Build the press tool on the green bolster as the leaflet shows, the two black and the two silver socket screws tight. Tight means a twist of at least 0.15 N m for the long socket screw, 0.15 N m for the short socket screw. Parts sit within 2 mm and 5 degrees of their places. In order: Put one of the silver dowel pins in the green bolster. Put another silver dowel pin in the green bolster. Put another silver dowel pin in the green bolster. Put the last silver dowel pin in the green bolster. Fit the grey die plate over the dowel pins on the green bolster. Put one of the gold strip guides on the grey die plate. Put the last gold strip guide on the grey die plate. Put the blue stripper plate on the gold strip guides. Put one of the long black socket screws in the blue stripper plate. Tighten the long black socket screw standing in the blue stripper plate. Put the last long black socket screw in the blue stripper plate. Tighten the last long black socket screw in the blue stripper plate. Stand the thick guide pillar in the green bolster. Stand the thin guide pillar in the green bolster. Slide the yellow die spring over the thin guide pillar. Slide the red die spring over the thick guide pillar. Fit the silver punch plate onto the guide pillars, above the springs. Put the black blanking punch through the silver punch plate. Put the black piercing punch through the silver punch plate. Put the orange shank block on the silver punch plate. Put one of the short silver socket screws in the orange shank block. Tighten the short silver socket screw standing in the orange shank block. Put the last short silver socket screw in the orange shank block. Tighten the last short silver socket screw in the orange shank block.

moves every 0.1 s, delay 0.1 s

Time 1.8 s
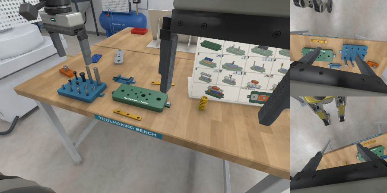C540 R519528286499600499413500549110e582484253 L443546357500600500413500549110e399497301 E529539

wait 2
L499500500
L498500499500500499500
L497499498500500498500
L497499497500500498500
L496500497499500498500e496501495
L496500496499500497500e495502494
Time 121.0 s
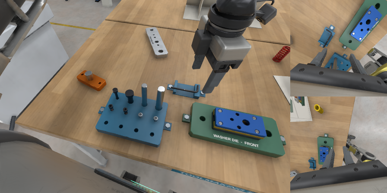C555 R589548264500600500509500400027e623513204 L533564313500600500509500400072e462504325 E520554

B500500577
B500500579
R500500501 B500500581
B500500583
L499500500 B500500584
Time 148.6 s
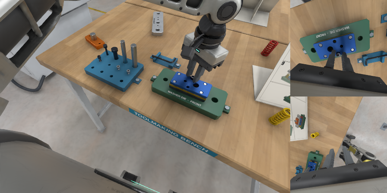C555 R589548264500600500508500400027e624513204 L537584333500600500440500580021e468511326 E520554

L500500500500447500500e502493498
L500500500500447500500
L500500499500447500500e502491497
L500500500500447500500
L500500500499446500500
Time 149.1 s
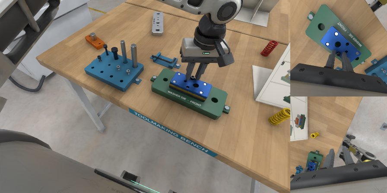C555 R589548264500600500508500400027e624513204 L537584333500600500401500483021e469507324 E520554

L500500500499446500500e504491496
L500500500500447500500
L500499500500447500500
L500500500500447500500e504491496
L500500500500450500500
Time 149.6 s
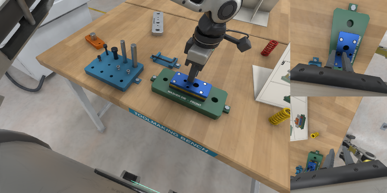C555 R589548264500600500508500400027e624513204 L537584333500600499453500412021e470503323 E520554

L500500500500469500500
L500500500500489500500
hold
hold
L500500500500524500479
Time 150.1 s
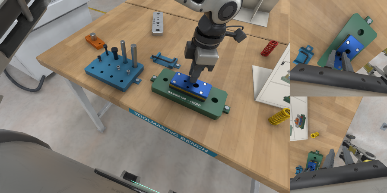C555 R589548264500600500508500400027e624513204 L537584333500600500489500401021e472501321 E520554

L500500500500547500500e497508504
L500501501500555500500
L500501501500555500500e497507503
L500501501500555500500
L500501501501555500500
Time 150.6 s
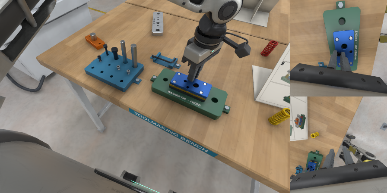C555 R589548264500600500508500400027e624513204 L537584333500600499417500444012e470504323 E520554

L500501501501555499500
L500501501500556499500e496507503
L500501501500556500500
L500501501501555500500
L500501501501555500500e497506502
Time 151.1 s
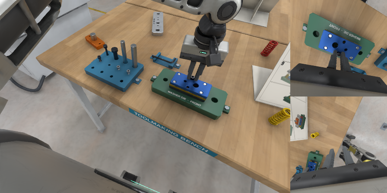C555 R589548264500600500508500400027e624513204 L537584333500600500410500543012e468509325 E520554

L500501501501555500500
L500501501501555500500
L500501501501556500500e498505501
L500501501500556500500
L500501501500555500500
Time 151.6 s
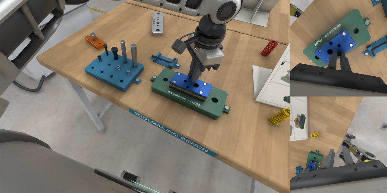C555 R589548264500600500508500400027e624513204 L537584332500600500492500600012e467512326 E520554

L500501501501555499500e498503501
L500500501501555499500
L500501501501556500500
L499501501501556500500e499504501
L500501501501555500500
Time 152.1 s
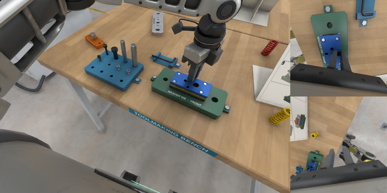C555 R589548264500600500508500400027e624513204 L537584332500600499582500557012e466515327 E520554

L500501501501555500500
L500501501500555500500e499503500
L500501501500555499500
L500501501501556499500
L499501501501556499500e499502501
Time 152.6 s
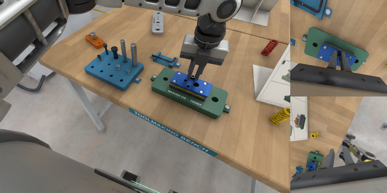C555 R589547264500600500508500400027e623513204 L537583332501600499591499458012e466517327 E520554

L499501501501555500500
L499501501501550500500
L500501501500521500500
L500500501500489500510
L500500501500465501509e501495499
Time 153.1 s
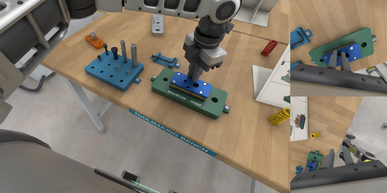C555 R589548264500600500508500400027e624513204 L537584332501600499543499410012e466520328 E520554

L500500500500451501500
L500500499500447500500
L500500499500447500500e500497500
L500500500499447500500
L501500500499446500500e501494499
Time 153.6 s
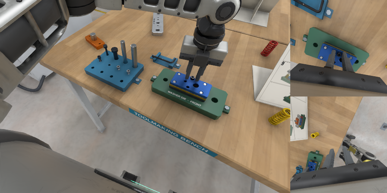C555 R589548264500600500508500400027e624514204 L537584333500600500598500478021e466519327 E520554

L500500500500446500500
L500499500500447500500
L500500500499447500500e501494499
L500500500499447500500
L500500500500447501500
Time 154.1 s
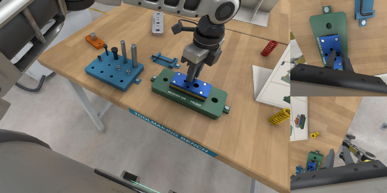C555 R589548264500600500508500400027e624513204 L537584333501600500571500571021e466516327 E520554

L500500500500446501500e502494498
L500499500499446500500
L500499500499447500500
L500500500500447500500e502495499
L500500500500446500500
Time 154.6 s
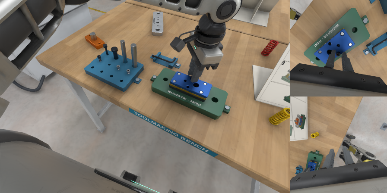C555 R589548264500600500508500400027e624513204 L537584333500600500478500598021e467513326 E520554

L500500500499446500500e502492498
L500500500499447500500
L500500500500447500500
L500500499500447501500e503493497
L500500500499447501500
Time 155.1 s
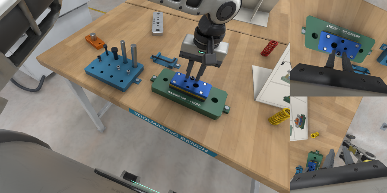C555 R589548264500600500508500400027e624513204 L537584333500600500406500533021e468510325 E520554

L500499500499446500500e503491497
L500500500500446500500
L500500500500447500500
L500500500500447500500e503491496
L500500500500447500500
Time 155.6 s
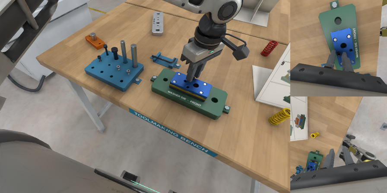C555 R589548264500600500508500400027e624513204 L537584333500600500422500438021e470506324 E520554

L500499499500447500500
L500500500499450500500e504491496
L500500500500469500500
L500500500500489500500
hold
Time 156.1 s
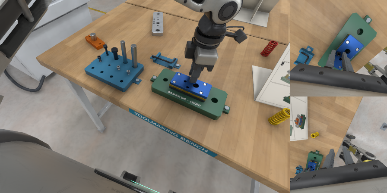C555 R589548264500600500508500400027e624513204 L537584332500600500488500401021e472501322 E520554

hold
L500500500500524500479
L500500500500547500500
L500501501501555500500e496509504
L500501501501555499500
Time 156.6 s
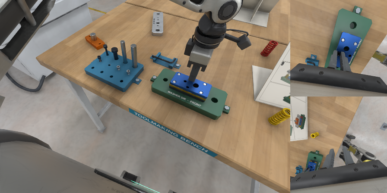C555 R589548264500600500508500400027e624513204 L537584332500600499446499416011e470503323 E520554

L500500501500555499500
L500500501500555500500e497508503
L500500500501555500500
L500500501501555500500e498506502
L500500501500555500500
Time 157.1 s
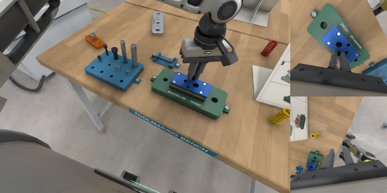C555 R589548264500600500508500400027e623513204 L537584333500600500400500503011e469508325 E520554

L500500501500555500500
L500500501500555499500e497506502
L500500501500555499500
L499500501501555500500
L499500501501556500500e498503501
